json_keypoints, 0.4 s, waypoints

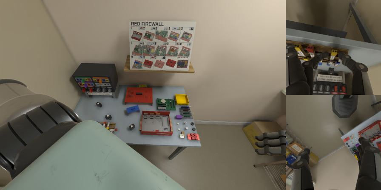R 384 -271 1329, 0 0 -100, 0 100 0, 126, tips 0 -75 145, 23 74 147, 0 74 147, -23 74 147. L 108 484 895, 40 29 -87, -62 79 -2, 25, tips 0 23 145, 23 -100 131, 0 -21 146, -23 -101 131. Base. Camera 116 44 1656, 54 36 -76, 56 -83 0
{"right": {"points": [384.2, -270.6, 1449.1, 383.6, -343.7, 1329.1, 383.7, -197.6, 1329.1], "thumb": [0.0, -75.3, 145.1], "index": [23.0, 73.6, 146.7], "middle": [0.0, 73.6, 146.7], "ring": [-23.0, 73.6, 146.7]}, "left": {"points": [59.5, 448.7, 999.0, 94.1, 501.8, 894.6, 122.1, 466.1, 895.6], "thumb": [0.0, 22.6, 145.2], "index": [23.0, -100.4, 131.2], "middle": [0.0, -20.5, 146.4], "ring": [-23.0, -100.8, 130.9]}, "base": [0.0, 0.0, 0.000]}

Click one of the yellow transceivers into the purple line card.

{"right": {"points": [384.1, -270.8, 1449.1, 383.7, -343.8, 1329.1, 383.7, -197.7, 1329.1]}, "left": {"points": [61.0, 446.7, 998.7, 95.7, 499.6, 894.3, 123.5, 464.2, 895.3], "thumb": [0.0, 22.5, 144.9], "index": [23.0, -103.4, 128.2], "middle": [0.0, -21.1, 146.5], "ring": [-23.0, -103.1, 128.6]}, "base": [-0.1, 0.1, 0.000]}
